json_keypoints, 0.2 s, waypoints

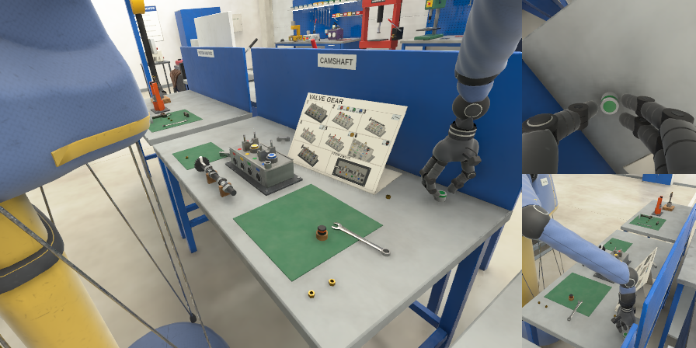R 766 -662 42, 8 6 -100, -60 80 0, 31, tips 0 -27 177, 15 26 178, -15 26 178. Camera -130 -714 539, 66 58 -47, 62 -78 -10
{"arm": {"points": [756.8, -669.2, 161.9, 781.8, -682.7, 42.5, 751.2, -642.0, 42.4], "thumb": [0.0, -27.4, 176.7], "index": [15.2, 26.0, 178.2], "middle": [-15.2, 26.1, 178.2]}}

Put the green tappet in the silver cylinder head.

{"arm": {"points": [757.2, -669.0, 150.5, 780.2, -678.8, 31.4, 755.3, -645.7, 31.0], "thumb": [0.0, -23.2, 176.7], "index": [15.2, 21.6, 178.1], "middle": [-15.2, 21.8, 178.2]}}
